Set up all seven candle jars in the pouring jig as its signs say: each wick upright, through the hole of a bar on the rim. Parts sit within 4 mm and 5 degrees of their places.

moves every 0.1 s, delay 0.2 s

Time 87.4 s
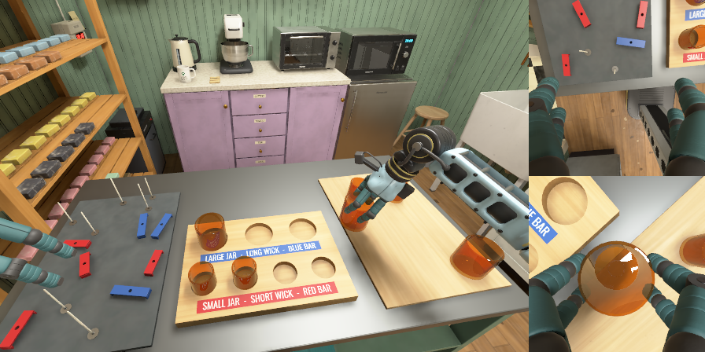C538 R554610360470593519554500584057t519463631i519536631m481536631r481463631e604577283 L417571293499598521600500504112t519566631i519434631m481434631r481566631e372554232

R435494492500499500500
R435494491e463506523
R435494491
R436495491500500500500
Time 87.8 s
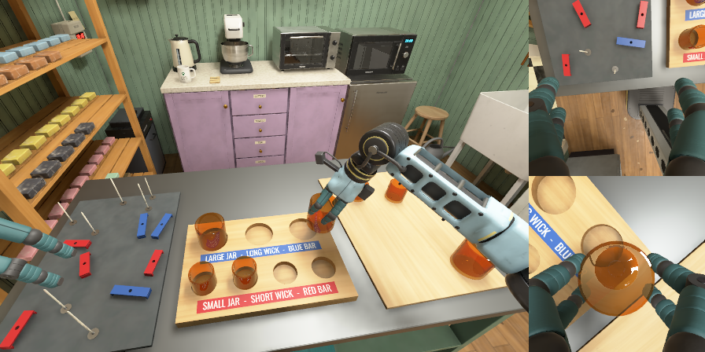C538 R529608357470594519553500585057t519463631i519536631m481536631r481463631e593579291 L417571293499598521600500504112t519566631i519434631m481434631r481566631e372554232

R438496491
R444499492
R451502493
R465507495
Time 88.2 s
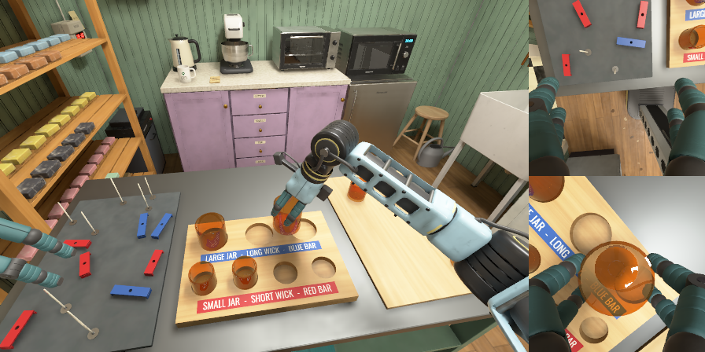C538 R509607354471594519553500585057t519463631i519536631m481536631r481463631e579579298 L417571293499598521600500504112t519566631i519434631m481434631r481566631e372554232

R477511496
R490509497
hold
R501501499500500500500
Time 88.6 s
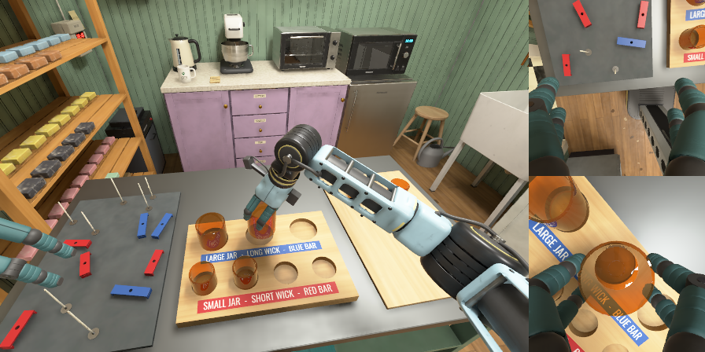C538 R497610353471594519553500585057t519463631i519536631m481536631r481463631e573580299 L417571293499598521600500504112t519566631i519434631m481434631r481566631e372554232

R501499499
hold
R501499499
R502501499
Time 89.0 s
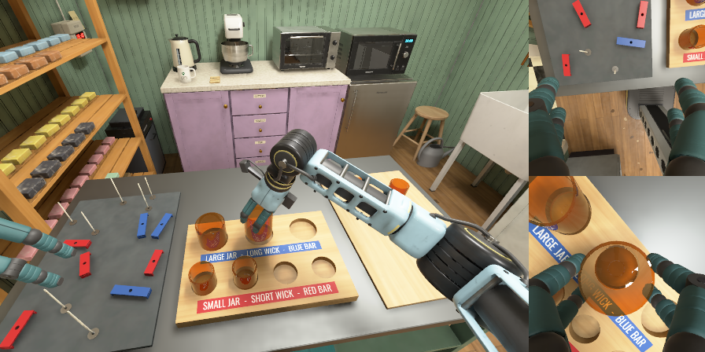C538 R496611353471594519553500585057t519463631i519536631m481536631r481463631e572580299 L417571293499598521600500504112t519566631i519434631m481434631r481566631e372554232

R503503499
R503505499
R503506499501500501500
R502506499
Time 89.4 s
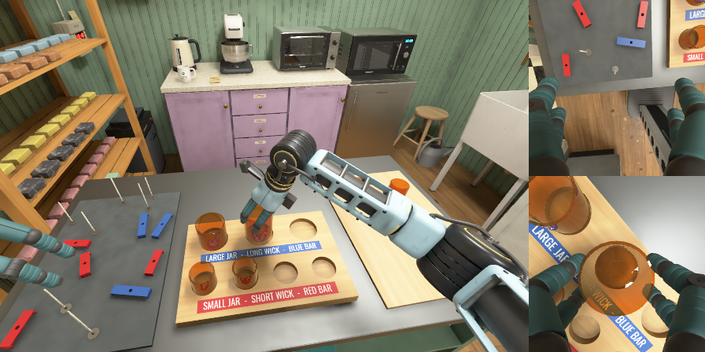C538 R497612353471594519553500585057t519463631i519536631m481536631r481463631e573580299 L417571293499598521600500504112t519566631i519434631m481434631r481566631e372554232

R502506499
R501506498
R501506498
R501506499
